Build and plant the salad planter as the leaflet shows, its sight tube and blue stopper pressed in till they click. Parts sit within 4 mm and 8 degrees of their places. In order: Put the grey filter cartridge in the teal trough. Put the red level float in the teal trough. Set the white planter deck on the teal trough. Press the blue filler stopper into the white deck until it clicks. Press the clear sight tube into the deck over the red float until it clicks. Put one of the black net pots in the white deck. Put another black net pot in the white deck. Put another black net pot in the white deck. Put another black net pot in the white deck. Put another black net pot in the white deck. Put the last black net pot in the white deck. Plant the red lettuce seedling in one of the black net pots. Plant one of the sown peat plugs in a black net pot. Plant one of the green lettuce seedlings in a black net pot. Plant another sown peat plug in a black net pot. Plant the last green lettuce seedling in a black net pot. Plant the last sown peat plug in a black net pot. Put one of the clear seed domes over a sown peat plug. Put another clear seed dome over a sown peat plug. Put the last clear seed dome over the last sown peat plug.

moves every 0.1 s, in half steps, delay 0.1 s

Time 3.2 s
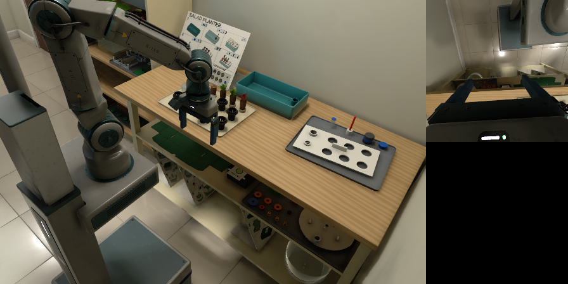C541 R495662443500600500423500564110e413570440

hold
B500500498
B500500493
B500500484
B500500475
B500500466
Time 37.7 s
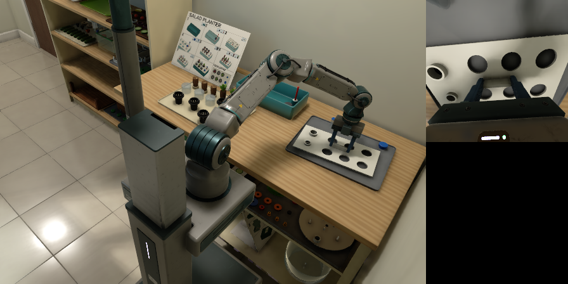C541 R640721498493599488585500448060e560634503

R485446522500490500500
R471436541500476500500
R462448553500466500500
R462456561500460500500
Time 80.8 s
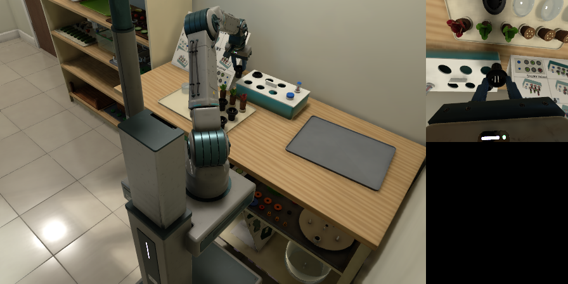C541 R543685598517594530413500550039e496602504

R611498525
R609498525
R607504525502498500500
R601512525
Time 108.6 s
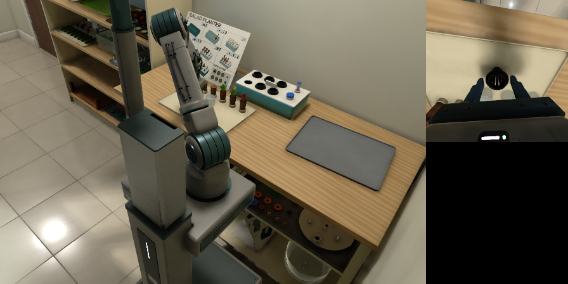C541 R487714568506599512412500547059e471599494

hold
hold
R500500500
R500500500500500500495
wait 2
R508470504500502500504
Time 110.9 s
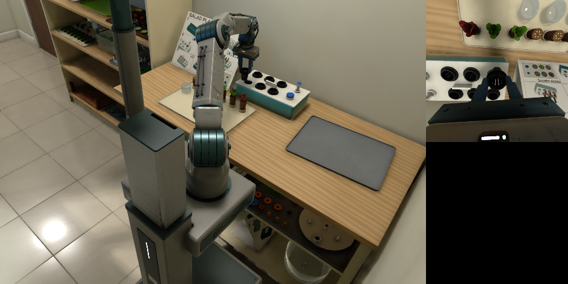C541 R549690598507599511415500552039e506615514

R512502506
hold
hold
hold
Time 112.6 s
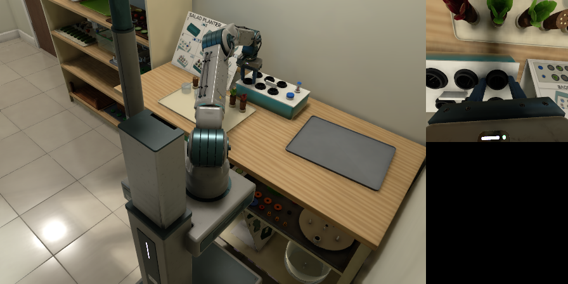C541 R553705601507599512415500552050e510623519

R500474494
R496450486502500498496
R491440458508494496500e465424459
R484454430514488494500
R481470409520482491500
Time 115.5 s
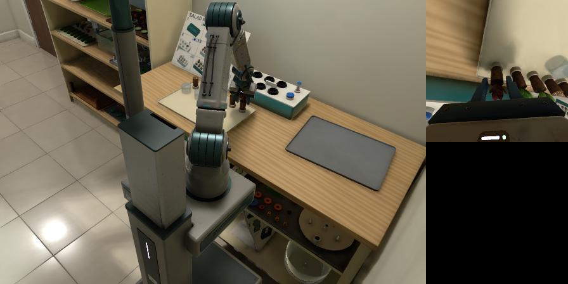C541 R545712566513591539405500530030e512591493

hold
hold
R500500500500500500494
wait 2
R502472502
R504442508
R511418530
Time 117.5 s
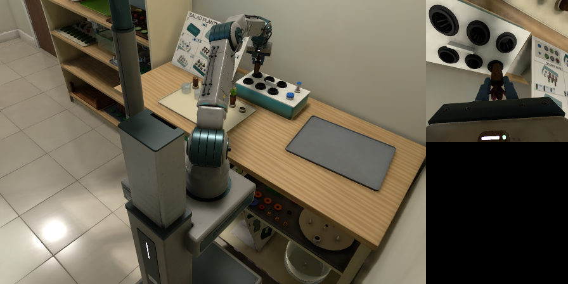C541 R563686611510592539403500525029e517616514

hold
hold
hold
hold
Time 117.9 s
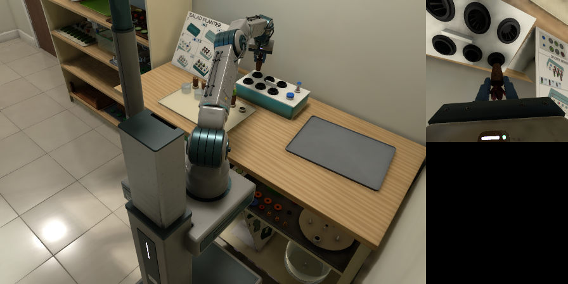C541 R566686617510591539403500524029e520622516

R498512498506500496500
R498524496512500492500
R496534496510500492500
R500536496
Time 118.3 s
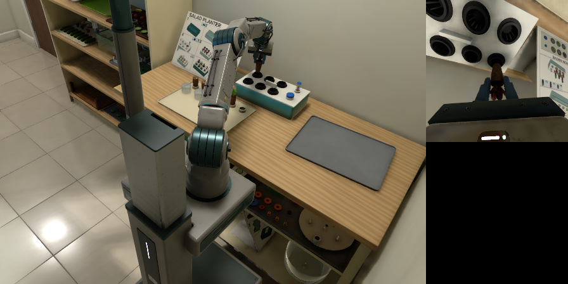C541 R566688617512589543403501524029e518619515

R502538498
R502536500
R500536500
R500536500
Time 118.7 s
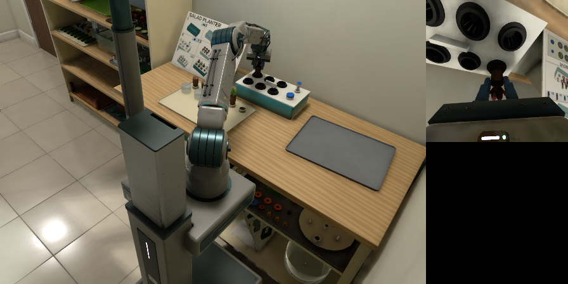C541 R566695617514588545403503524029e518620516

R500530498
R500516498502500500510
R500506498
hold
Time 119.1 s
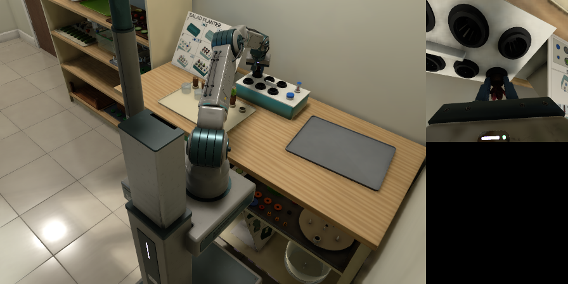C541 R566701617514588545403503524029e518622517

hold
hold
hold
hold
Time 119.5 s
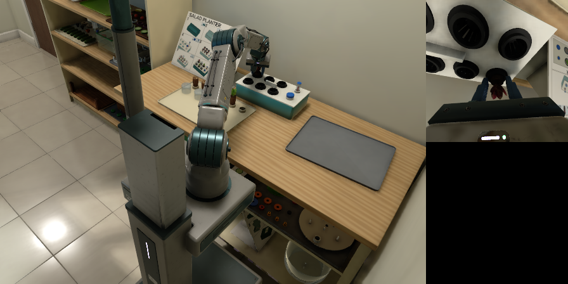C541 R566702617514588545403502524039e518621517

hold
R500468500
R498436500
R486416496
R466428489498500500505
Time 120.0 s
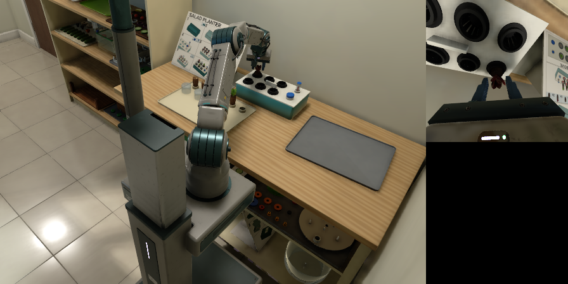C541 R565694616514588545403502525039e518619515

R430456482496502502500e445458480
R401484473496504502500
R385504471494504502500
R383512471494504502500
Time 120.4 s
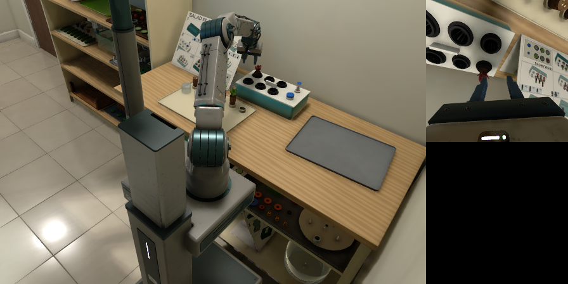C541 R550686612513589543403502526044e508610511

R383518477492506504500
R381522481492506504500
R382526489492506504500
R384530495494506502500
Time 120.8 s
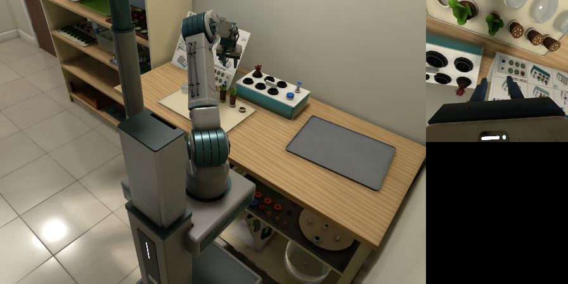C541 R527690608513591539404501529044e493606508

R384534503494506504500
R386538511494504504500e434538510
R391542523494504502500e439552518
R397546531496504502500e449560525
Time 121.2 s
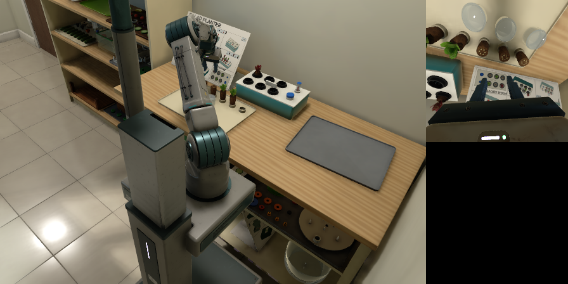C541 R504697609512593534406500533044e480610508

R417540534e467556525
R441530528498502502500e479550521
R469516517
hold
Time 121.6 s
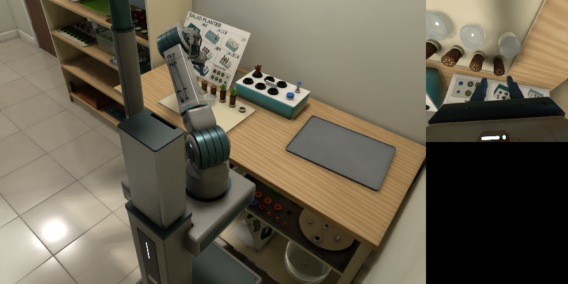C541 R488704615512594532406500535044e472621512

R500500500
hold
hold
R500518500
R500536500
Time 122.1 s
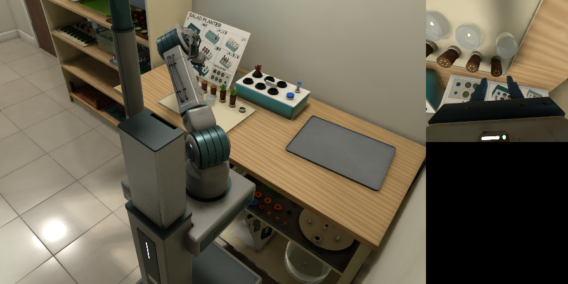C541 R488705616512594532406500535044e472623513

R500544500
R502532500
R502516498
hold
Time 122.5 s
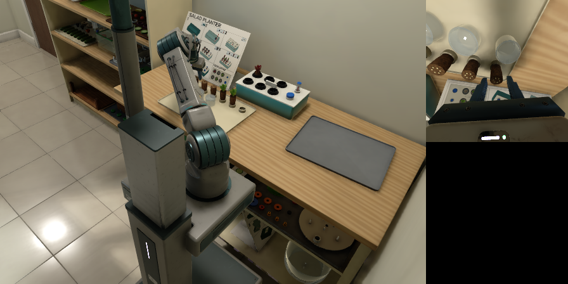C541 R488712616512594532406500535044e472626515

hold
R500500500500498500481
hold
hold
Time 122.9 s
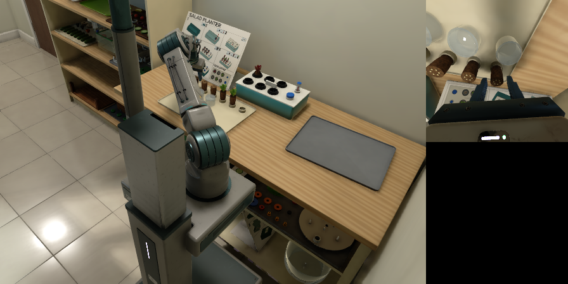C541 R488712616512594532406500534035e472626515

hold
hold
R500500498500500500494
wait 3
R502468500
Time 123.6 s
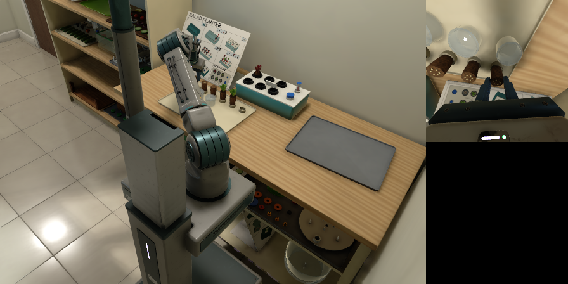C541 R488712616512594532406500534028e472626515

R506436496
R522408487
R545410473
R573428464500502500500
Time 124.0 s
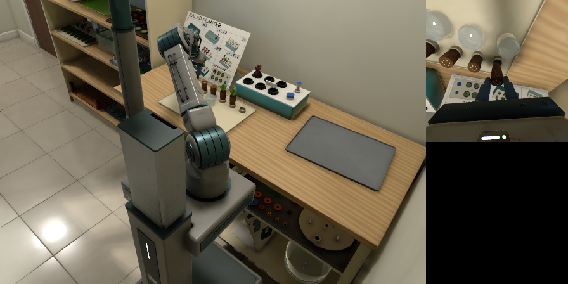C541 R489702614512594532406500534028e473620512

R593454459e533446473
R605476461500502500500
R611482467500504500500
R615482473
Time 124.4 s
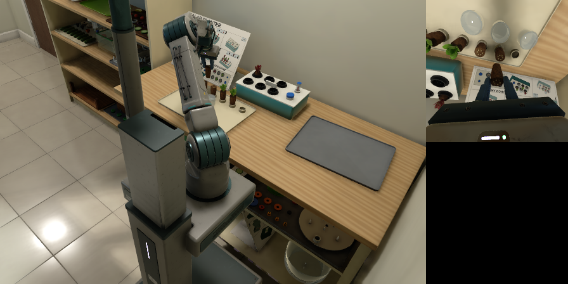C541 R506691607512594533406500535028e480609506

R615482479
R616482487498502500500
R616482493498504500500
R618486499500504500500
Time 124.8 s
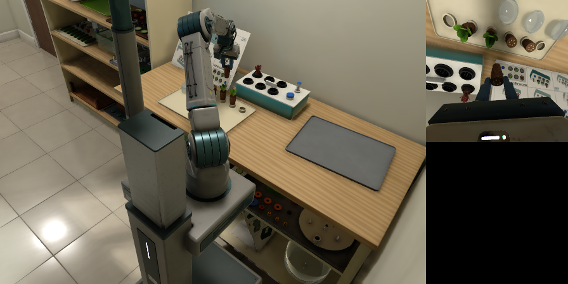C541 R529688603513594532407500537028e492604506

R618492503
R620496507502502500500e565528522
R618498511500504500500
R616500513
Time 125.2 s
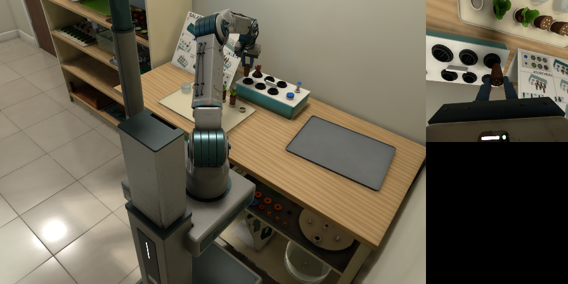C541 R553685603513594532408500539028e505608509

R614500517
R596500515502502500500
R570500512
R536500507
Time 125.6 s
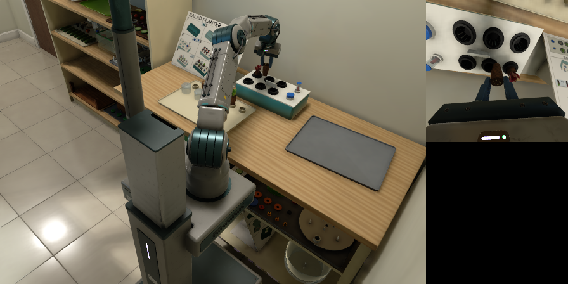C541 R575686606514594531408500540028e520618514

hold
hold
R500498500
hold
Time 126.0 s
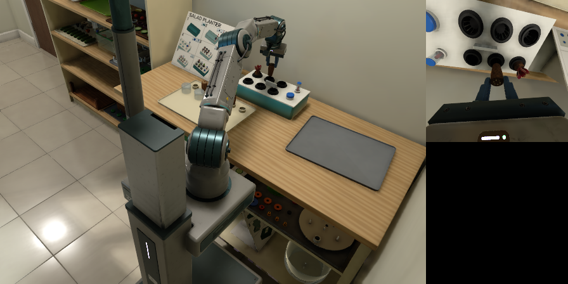C541 R580686607514594531409500541028e524621515

hold
R500512500
R500526500
R500538500
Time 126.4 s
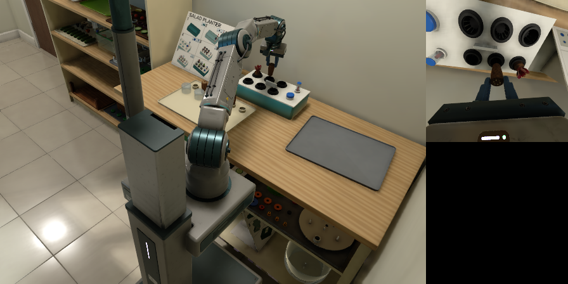C541 R580686607514594532409500541028e524621515

R500538500
R500538500
R500538500
R500538500
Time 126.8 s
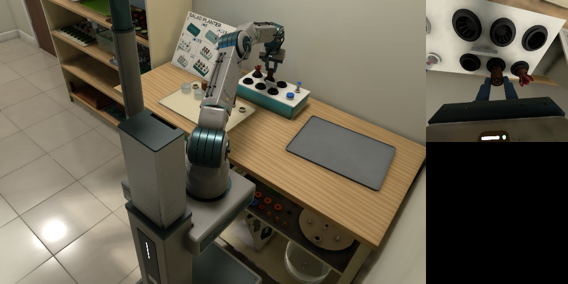C541 R580693607514594532409500541028e524623516

R500536498
R500528498
R502518500500500500510
hold
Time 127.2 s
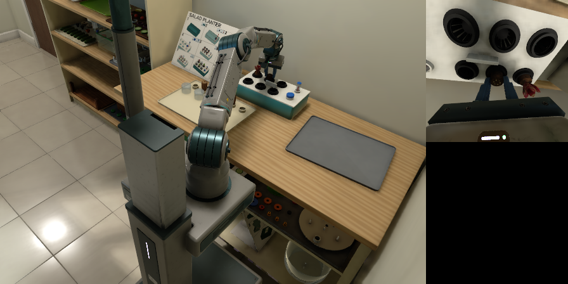C541 R580701607514594531409500541028e524625517

R500502500
hold
hold
hold
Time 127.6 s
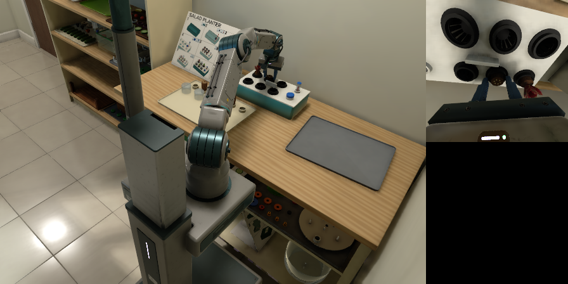C541 R580702607514594531409500541038e525626517

R498472498
R490444496500502500500
R466428487500508498500
R441438478500516498508e430440482
R415464474502526498500e405440479
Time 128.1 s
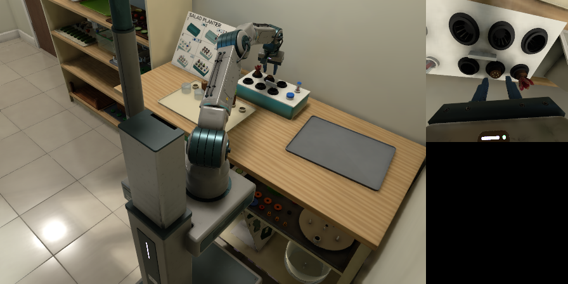C541 R578693606515594531410500543038e522620515

R407490467502532498500e397452481
R409506465502536498500
R415504468502538496500
R417504468502540496500
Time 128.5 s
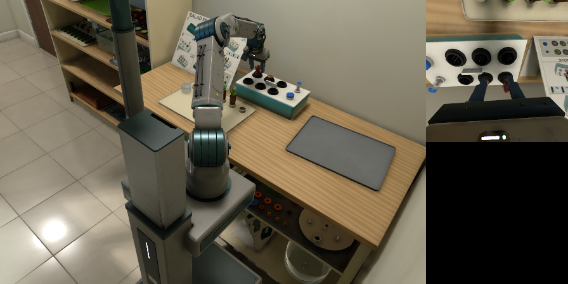C541 R560689600522593529420500560046e502610511

R417504468500538498500
R417508468500538498500
R415512468502538498500
R409518467502536496500
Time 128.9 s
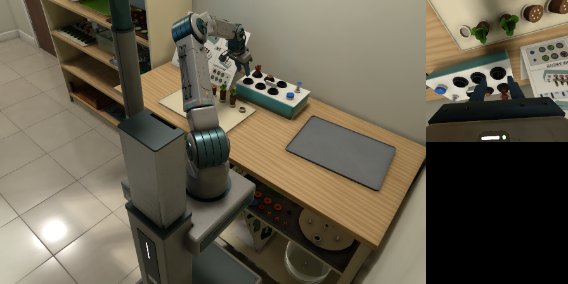C541 R543690594531592523439500579046e484608507

R409520467502532496500
R423522472500524498500e424520482
R443518478500516500500
R470512487500508500500
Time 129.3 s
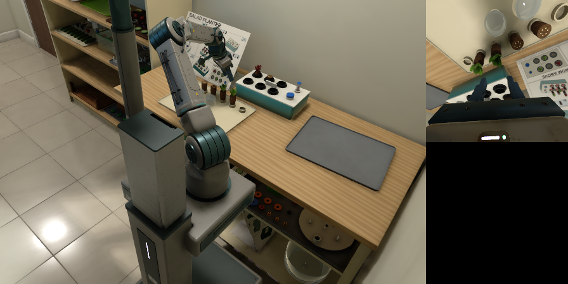C541 R526694587537591518458500591046e467611503

hold
hold
R500500500
hold
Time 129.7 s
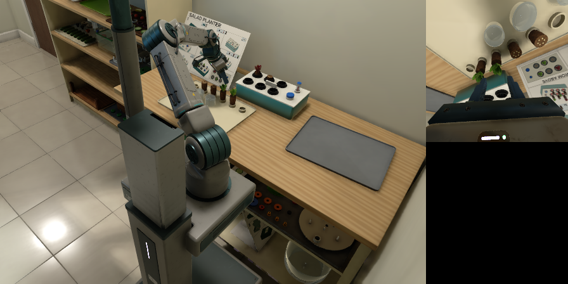C541 R522696586538591516461500592046e463612502

R498510500
R498530500
R498546500
R498548500
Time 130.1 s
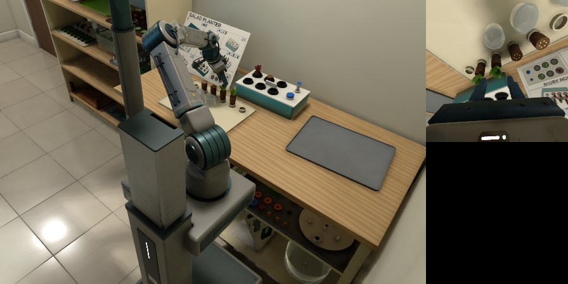C541 R522700586538591516461500592046e463613503

R500548500
R500548498
R500542500
R500530500500500502500
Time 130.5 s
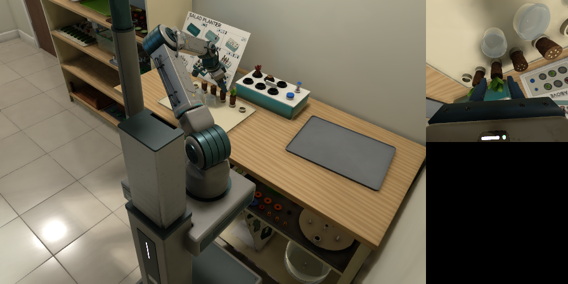C541 R522709586538591516461500592046e462617505

R500518500
hold
hold
hold
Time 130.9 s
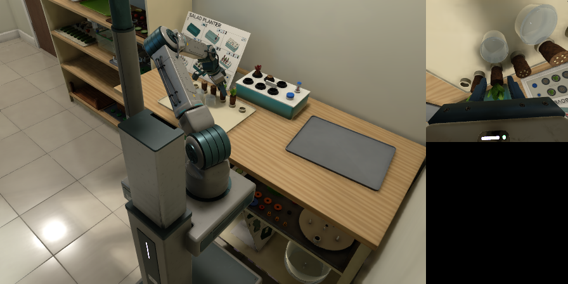C541 R521713586537592516461500592046e463619507

R500500500500500500479
hold
hold
R500498500500500500493
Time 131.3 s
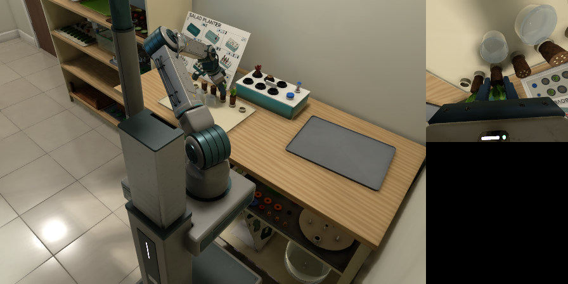C541 R521712586537592516461500592029e463619507

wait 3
R502468500
R510436500
R534412503
R562416508e536470497
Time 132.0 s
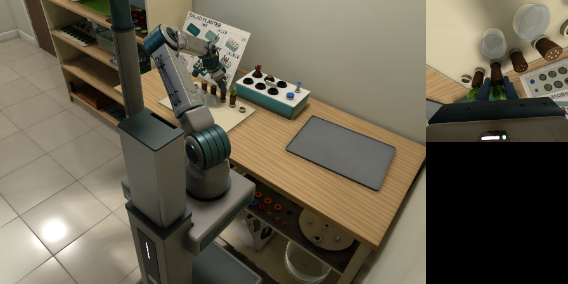C541 R522706586537591516461500592029e463616505

R588426513
R600438515500498500500
R610450513
R614458513500496500500
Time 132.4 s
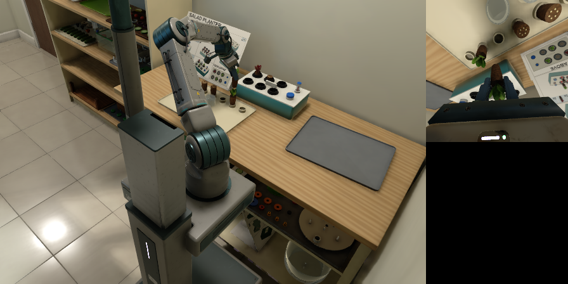C541 R537691588537592516461500592029e473611506

R616470515
R618478515500496500500
R620488517
R620490515502498500500
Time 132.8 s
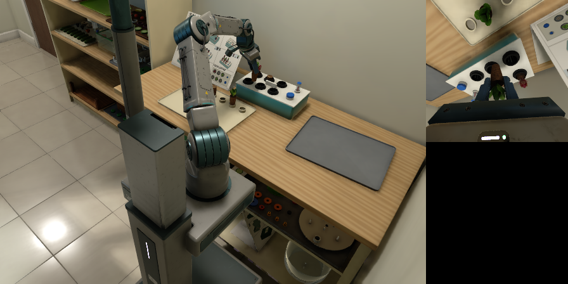C541 R560685591537592516459500591029e490611511

R618496515502498500500
R614502515e587542523
R596510513500498500500e577546520
R570516510
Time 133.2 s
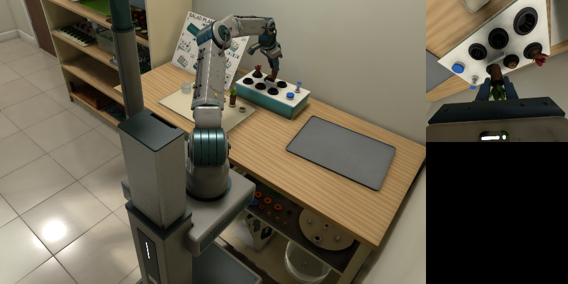C541 R584684594536592517457500590029e508617516

R538512505502498498500
hold
hold
hold
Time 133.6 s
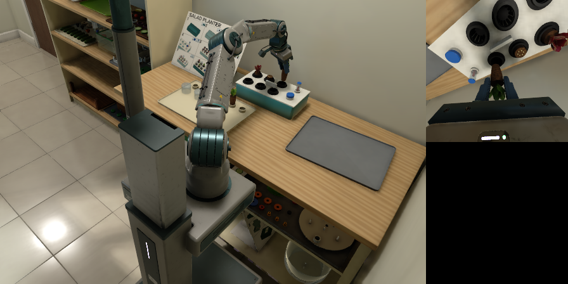C541 R594686595536591518456500590029e516622518

hold
R496510500504500498500
R492522498508500498500
R492532498
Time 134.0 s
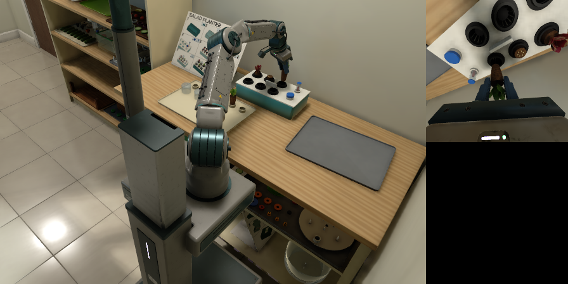C541 R593687595537591519456499590029e515622517

R496534500
R500538500
R500538500
R500538498
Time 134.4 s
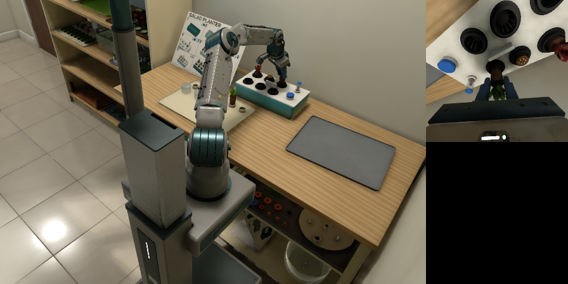C541 R592694595537590521456497590029e513622518

R500536500
R500530500
R500518500500500500510
R500508498500500500509
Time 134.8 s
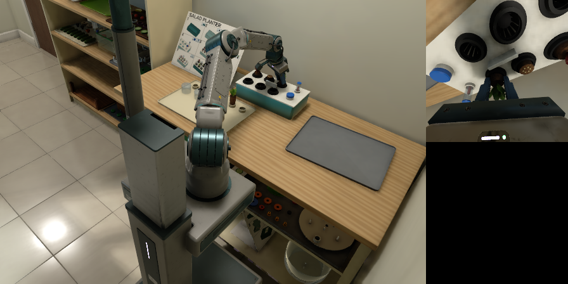C541 R592701595537590521456497590029e514625519

hold
hold
R500498500
hold
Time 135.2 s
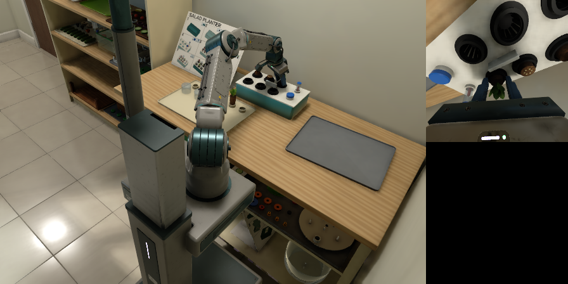C541 R592702595537590521456497590038e514625519

hold
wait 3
R500468500
R498436500
R486416500
